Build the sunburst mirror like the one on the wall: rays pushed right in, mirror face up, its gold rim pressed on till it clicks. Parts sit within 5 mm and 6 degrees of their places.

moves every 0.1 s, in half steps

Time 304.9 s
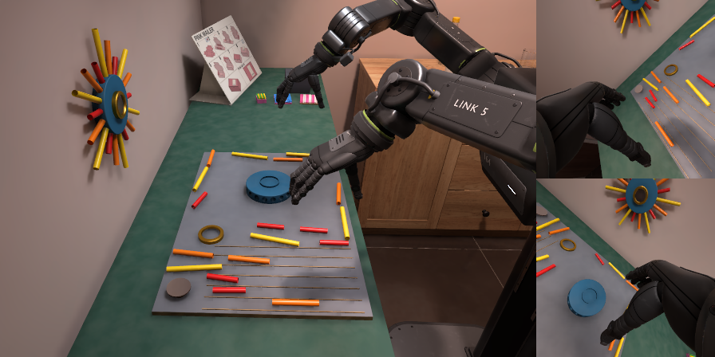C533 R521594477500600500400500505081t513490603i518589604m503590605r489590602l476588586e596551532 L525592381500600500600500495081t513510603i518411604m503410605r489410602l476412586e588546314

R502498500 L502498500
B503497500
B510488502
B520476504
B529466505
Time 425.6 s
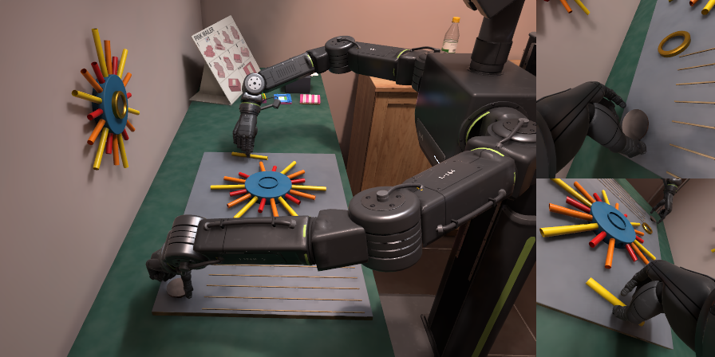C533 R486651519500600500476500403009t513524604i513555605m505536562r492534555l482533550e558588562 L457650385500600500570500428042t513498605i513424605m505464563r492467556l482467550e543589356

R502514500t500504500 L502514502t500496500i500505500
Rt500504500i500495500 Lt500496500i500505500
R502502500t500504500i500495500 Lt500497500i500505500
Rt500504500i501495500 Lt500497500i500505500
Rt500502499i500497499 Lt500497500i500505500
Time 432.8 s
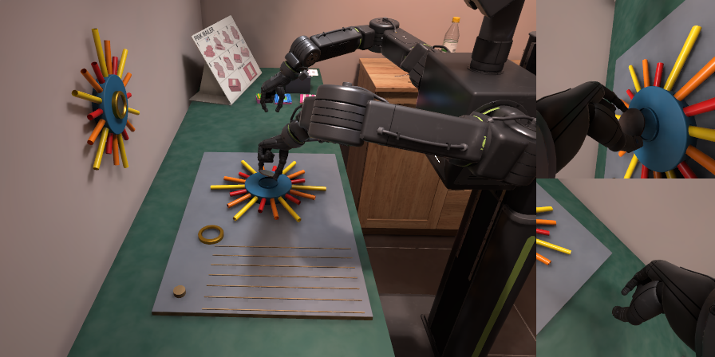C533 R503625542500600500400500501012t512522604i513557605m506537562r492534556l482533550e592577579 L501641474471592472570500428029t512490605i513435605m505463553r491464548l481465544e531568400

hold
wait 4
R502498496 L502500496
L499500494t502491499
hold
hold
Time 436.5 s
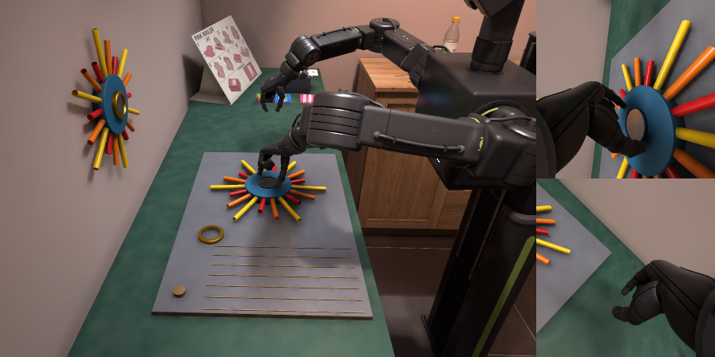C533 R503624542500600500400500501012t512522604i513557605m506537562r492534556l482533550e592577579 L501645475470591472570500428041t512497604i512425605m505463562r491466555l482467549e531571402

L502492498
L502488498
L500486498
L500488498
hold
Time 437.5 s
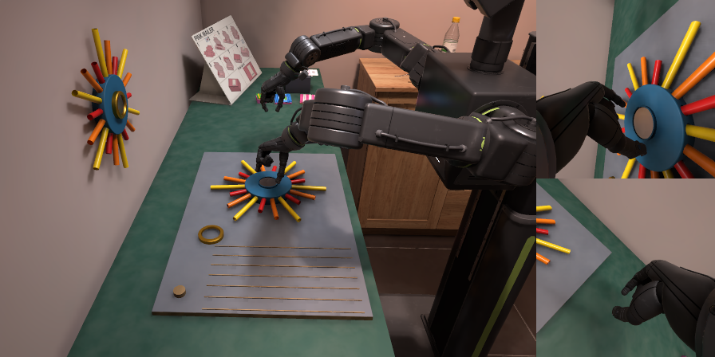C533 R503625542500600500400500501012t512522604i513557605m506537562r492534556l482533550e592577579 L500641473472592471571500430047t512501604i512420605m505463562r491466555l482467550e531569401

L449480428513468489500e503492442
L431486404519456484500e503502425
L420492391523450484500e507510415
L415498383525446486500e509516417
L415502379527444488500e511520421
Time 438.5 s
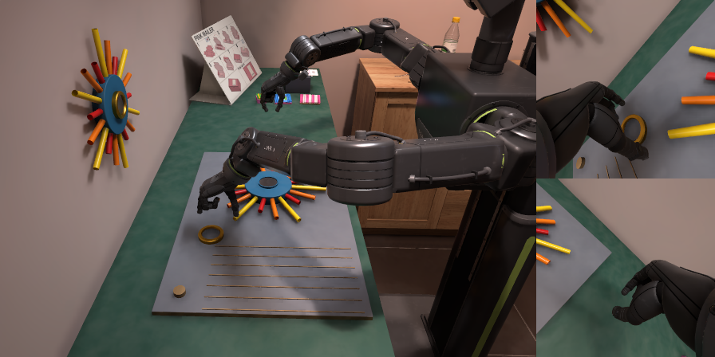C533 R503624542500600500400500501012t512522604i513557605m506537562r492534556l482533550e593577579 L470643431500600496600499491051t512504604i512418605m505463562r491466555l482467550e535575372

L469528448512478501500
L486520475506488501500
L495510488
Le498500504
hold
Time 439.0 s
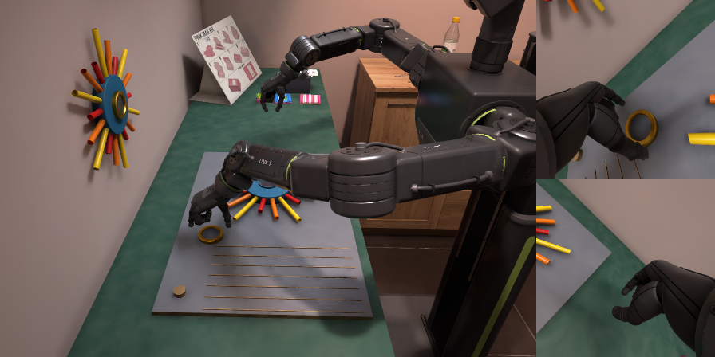C533 R503624542500600500400500501012t512522604i513557605m506537562r492534556l482533550e593577579 L467646427500600500600500498051t512504604i512418605m505463562r491466555l482467550e536579369

hold
hold
hold
L502514498
L502526498
L502532498
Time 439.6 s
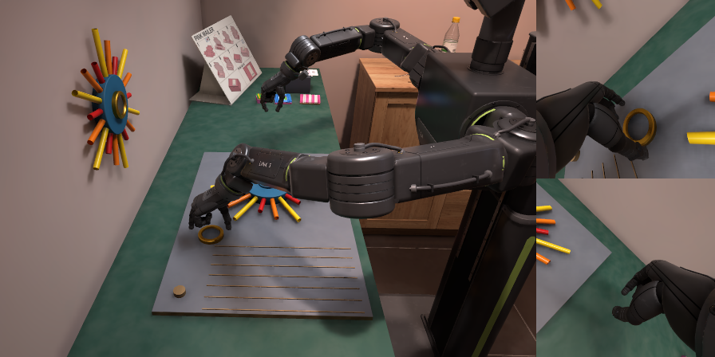C533 R503624542500600500400500501012t512522604i513557605m506537562r492534556l482533550e593577579 L467649427500600500600500498051t512504604i512418605m505463562r491466555l482467550e536579370

L502528498t500496500i500503500
L502522498t500494500i500505500
L502514498
L502508498t500495500i500504500
Lt500495500i500504500
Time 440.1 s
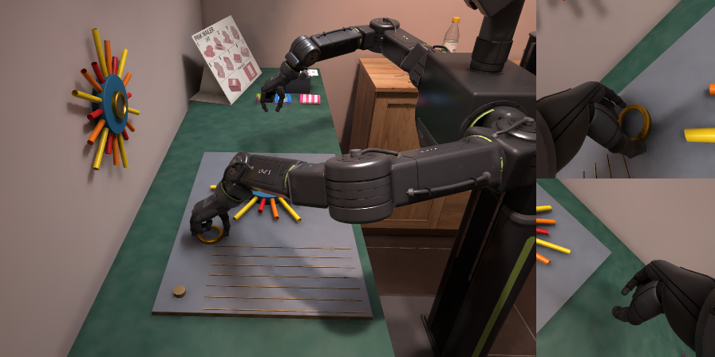C533 R503624542500600500400500501012t512522604i513557605m506537562r492534556l482533550e593577579 L467653427500600500600500498042t512497604i512424605m505463562r491466555l482467550e535582370

Lt500495500i500505500
Lt500495500i500504500
Lt500498500i500502500
Lt501494500i501507500m500500498r500500498l501500499
Lt501492500i501508500m500500497l501500498
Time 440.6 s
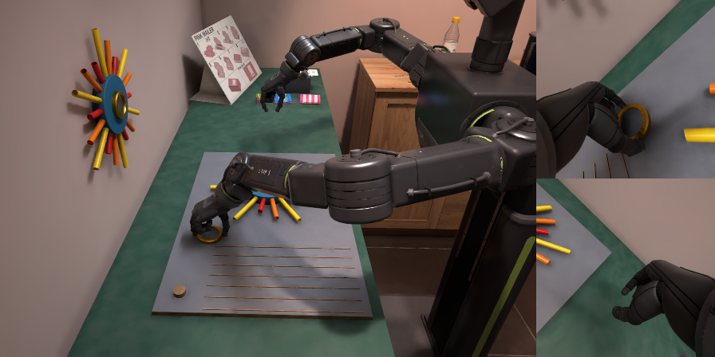C533 R503624542500600500400500501012t512522604i513557605m506537562r492534556l482533550e593577579 L467653427500600500600500498038t513495604i513426605m505463561r491466555l482467549e535582370

Lt501491500i501509500r500500497
Lt500491500i500509500m500500497l501500498
Lr500500498l500500498
L504492500t500491500m500500497r500500498
L504482502r500500498l500500498
L511466511
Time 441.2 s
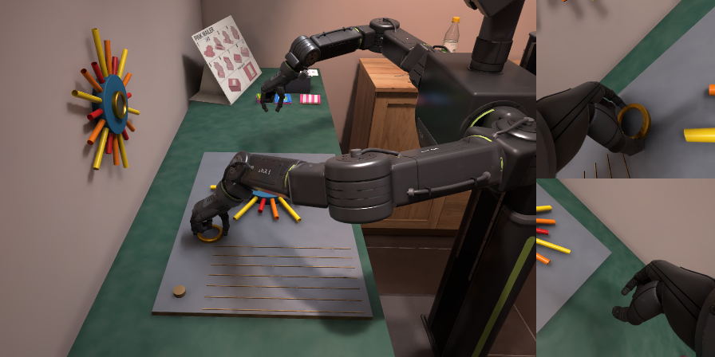C533 R503624542500600500400500501012t512522604i513557605m506537562r492534556l482533550e593577579 L467652427500600500600500498037t512495604i512427605m505463557r492466551l482467546e535581370

L525452530m500500498r500500498l501499498e499468508
L541446553
L557450573
L566460587m500499498r500499499l500499499
L570468592e486478551
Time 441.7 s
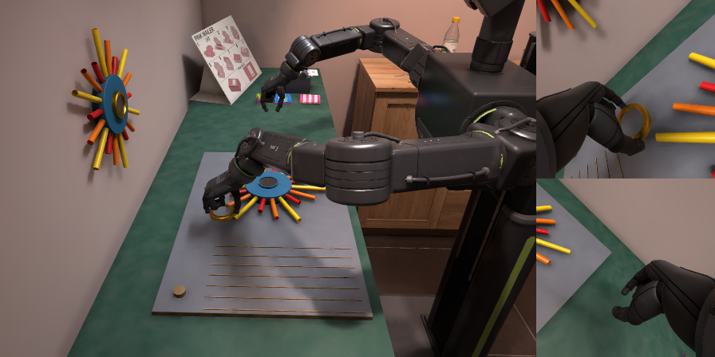C533 R503624542500600500400500501012t512522604i513557605m506537562r492534556l482533550e593577579 L475643438500600500600500498037t512495604i512427605m505463555r492466549l482466544e534576374

L573474596e485482560
L575478598e486484566
L575484598r500499499e486486573
L575488598e490474587
L573494596e494474589
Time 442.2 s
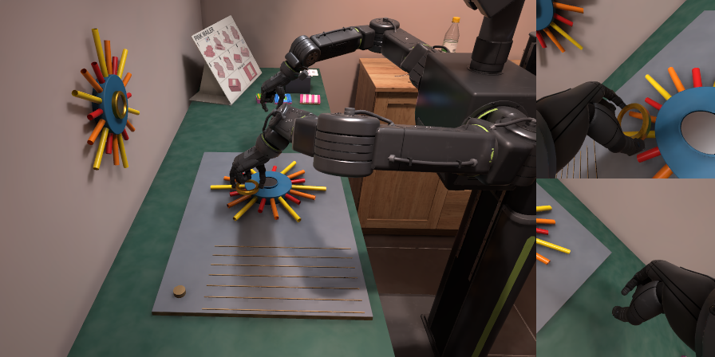C533 R503624542500600500400500501012t512522604i513557605m506537562r492534556l482533550e592577579 L489639458500600500600500498038t512495604i512427605m505462553r492465548l482465543e532572387

L570500590e496484589
L559510575
L543516550
L525518528
hold
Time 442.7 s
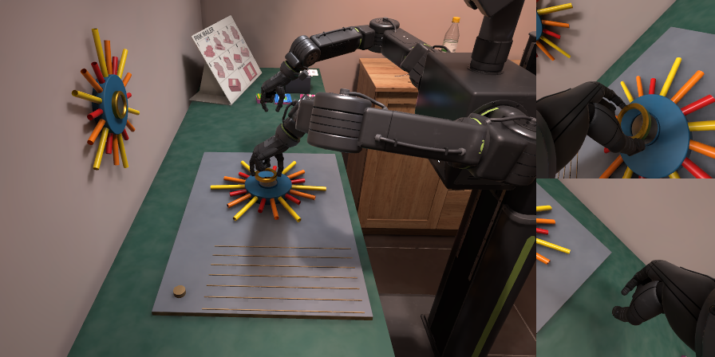C533 R503624542500600500400500501012t512522604i513557605m506537562r492534556l482533550e592577579 L500641473500600500600500498038t512495604i512427605m505462553r492465548l482465543e531570401

hold
L504500500500502500500
hold
hold
L504504500500500500500
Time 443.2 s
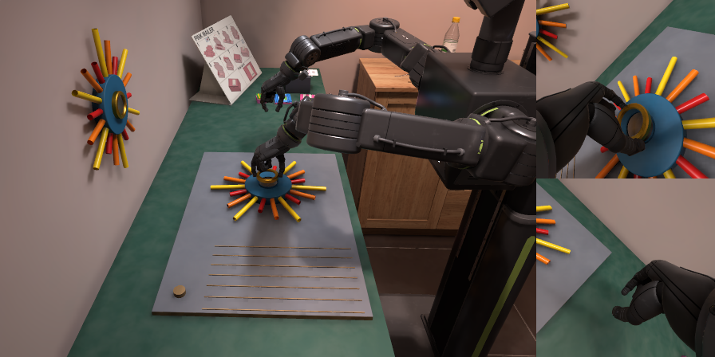C533 R503624542500600500400500501012t512522604i513557605m506537562r492534556l482533550e592577579 L500642473500600500600500498038t512495604i512427605m505462553r492465548l482465543e531571401

L504510500
L504514500500498500500
L504514498
L502512498
L502510498
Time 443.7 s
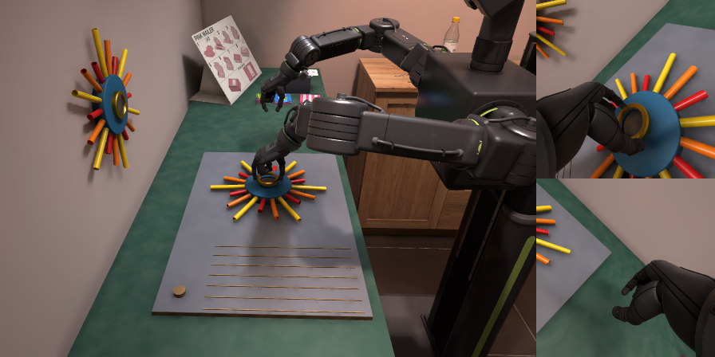C533 R503624542500600500400500501012t512522604i513557605m506537562r492534556l482533550e592577579 L501644473500600500600500499038t512495604i512427605m505462553r492465548l482465543e531573402

L502510498
L504508498
L502508500
L502506500
hold
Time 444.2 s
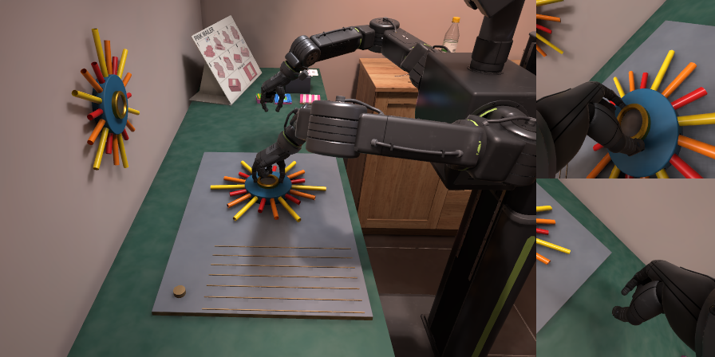C533 R503624542500600500400500501012t512522604i513557605m506537562r492534556l482533550e592577579 L501646473500600500600500499038t512495604i512427605m505462553r492465548l482465543e530574402

hold
L502500498
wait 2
Lt500495500i500504500
Lt499500500i500501500
Lt500501500i500499500
Lt500502500i500498500
L502498498t500502500i500498500
Lt500503500i500497500
Li500497500m500500501r500500501l500500501
Lt501502500m500501504r500501504
Lm500500505r500501503l500502504
Lt501501500m500500505l500501503
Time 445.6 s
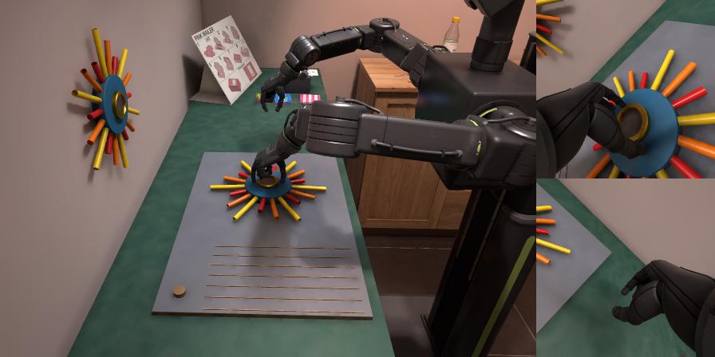C533 R503624542500600500400500501012t512522604i513557605m506537562r492534556l482533550e592577579 L501646473500600500600500499045t512500604i512422605m505463557r492466551l482466545e530574402

Lm500500505r500500502l500500503
Lm500501504l500500502
Li501500500
Lr500500502l500500501
L502494498l500500501
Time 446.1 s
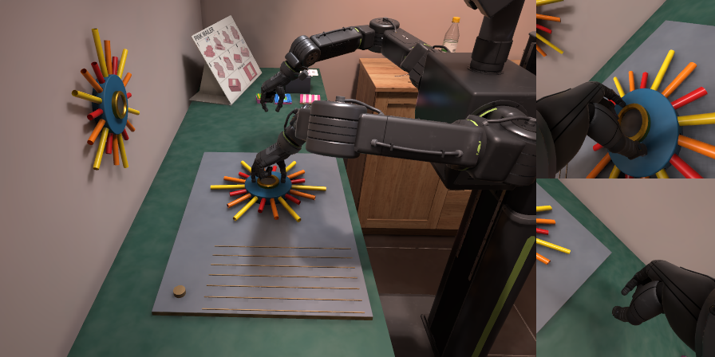C533 R503624542500600500400500501012t512522604i513557605m506537562r492534556l482533550e592577579 L501646473500600500600500499045t513500604i513422605m505463562r492466553l482466549e530574402

L500488498
L500482498t500494500i500506500r500501502l501501501
L500480498t500488500i500512500
L502482498t500488500i500513500
L502488498t500490500i500505500
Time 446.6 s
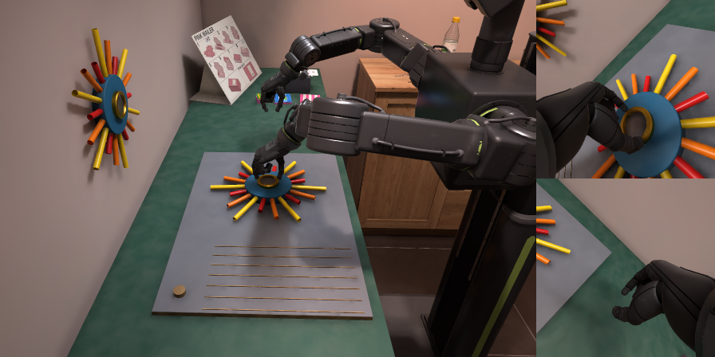C533 R503624542500600500400500501012t512522604i513557605m506537562r492534556l482533550e592577579 L500643473500600500600500498029t513490604i513433605m505463562r492467556l483467550e531573402

L502492498t500498500i500504500
Lt500498500
Lt500498500i500503500
Lt500498500i500503500
Lt500493499i500508499m500500498r500500498l500500499
Lt500499500i500501500m500500501r500499500l500500501
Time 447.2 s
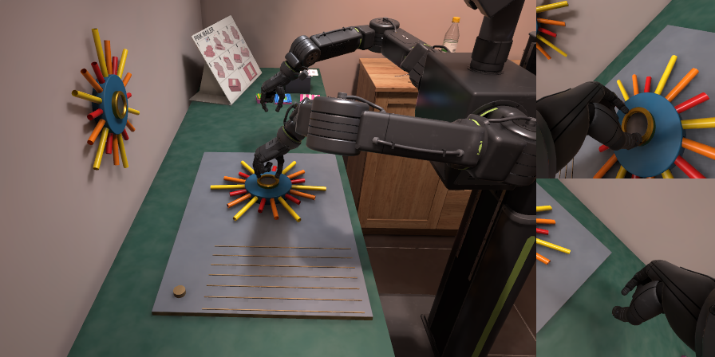C533 R503624542500600500400500501012t512522604i513557605m506537562r492534556l482533550e592577579 L500643473500600500600500499022t513485604i513438605m505463562r492467555l483467550e531572401

L502500498i500498500m500500501
L502502498l500500501
L502504498
L502506500
L502508500e501500506
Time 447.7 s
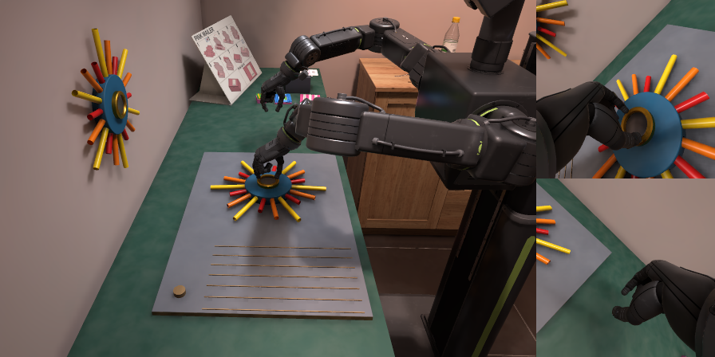C533 R503624542500600500400500501012t512522604i513557605m506537562r492534556l482533550e592577579 L500643473500600500600500498023t512485604i513436605m505463562r492466556l482467550e531573401

L502510498
L502510498
L502514498
L502516498
L502520498
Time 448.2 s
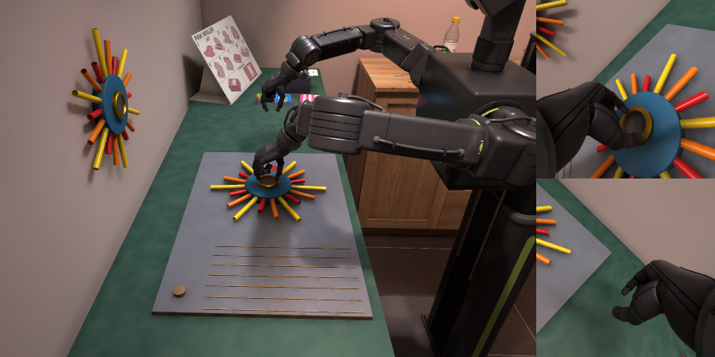C533 R504624542500600500400500501012t512522604i513557605m506537562r492534556l482533550e592577579 L500644473500600500600500499023t512485604i513436605m505463562r492466556l482467550e531573402

L502522498
L502524498i499500501
L502526498
hold
hold
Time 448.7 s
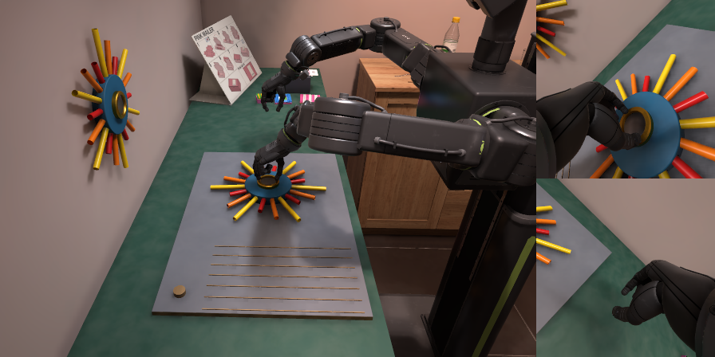C533 R504624542500600500400500501012t512522604i513557605m506537562r492534556l482533550e592577579 L500644474499600500600501498023t512485604i512437605m505463562r492466556l482467550e531573402

L502506498
L502488498t502499501
L501474494i501500501e503476494
R502496498 L503460484t501502500i500497500e507458485
L512444451t500508500i501492500e510446453
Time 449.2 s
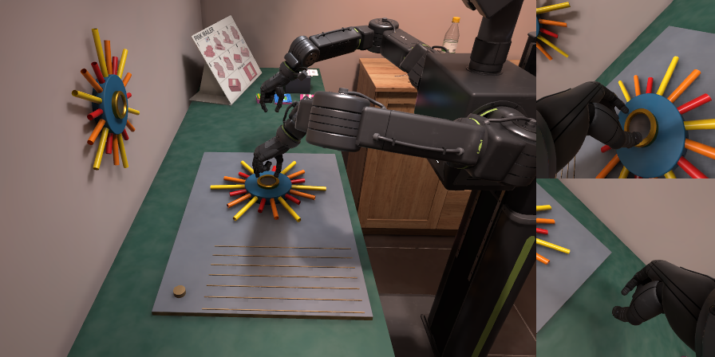C533 R503625542500600500400500501012t512522604i513557605m506537562r492534556l482533550e592577579 L500641472500600500600500498024t513486605i513435606m505463562r492466556l482467550e531570401

L516438412t499512499i500489499e515440418
L519442378t499510500e528424389
L521448354t500506500e541430370
L524454341i500498500e552444357
L526458337e565462344
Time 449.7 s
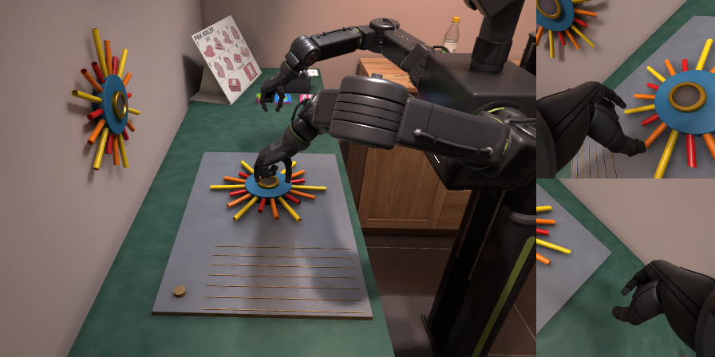C533 R503624542500600500400500501012t512522604i513557605m506537562r492534556l482533550e592577579 L504630447500600500600500498041t513497605i513425605m505463562r492466556l482467550e537557380

L528460337e576478343
L528464335e590502339
L528466335
L527468333
L527472333
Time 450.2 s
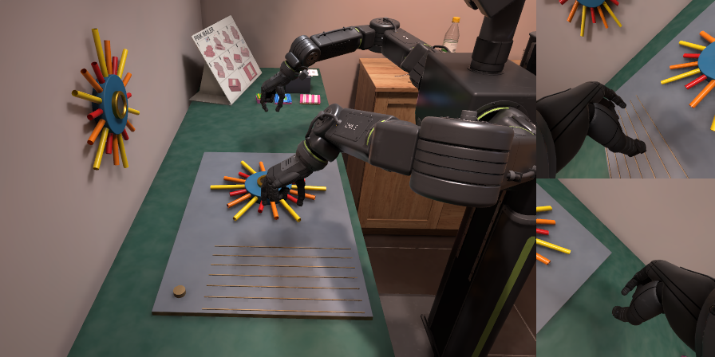C533 R503624542500600500400500501012t512522604i513557605m506537562r492534556l482533550e592577579 L509622414500600500600500498041t513497605i513424605m505463562r492466556l482467550e556557347

L528474335
L526476341
L525480353
L520486382
L515494416
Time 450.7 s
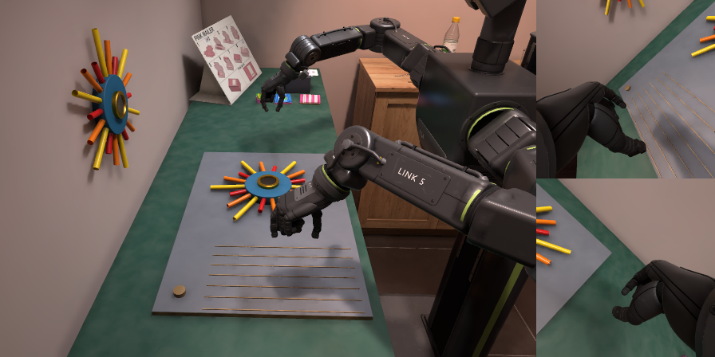C533 R503624541500600500400500501012t512522604i513557605m506537562r492534556l482533550e592577579 L514618385500600501600500498041t513497605i513424605m505463562r492466556l482467550e584571326

L508498451
hold
L503498490
hold
hold
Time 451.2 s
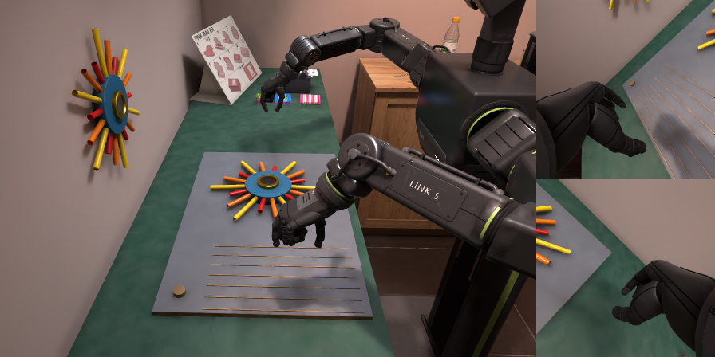C533 R503624542500600500400500501012t512522604i513557605m506537562r492534556l482533550e592577579 L514618380500600500600500498041t513497605i513424605m505463562r492466556l482467550e589575324

hold
hold
hold
hold
hold
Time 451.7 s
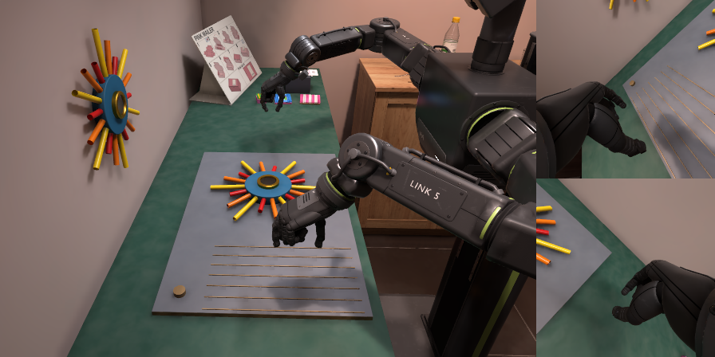C533 R503624542500600500400500501012t512522604i513557605m506537562r492534556l482533550e592577579 L514618380500600500600500499041t513497605i513424605m505463562r492466556l482467550e589575324

hold
hold
hold
hold
hold
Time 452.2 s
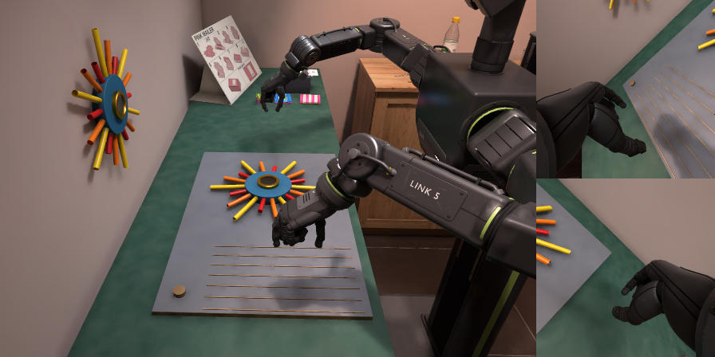C533 R503624542500600500400500501012t512522604i513557605m506537562r492534556l482533550e592577579 L514618380500600500600500499041t513497605i513424605m505463562r492466556l482467550e589575324

done
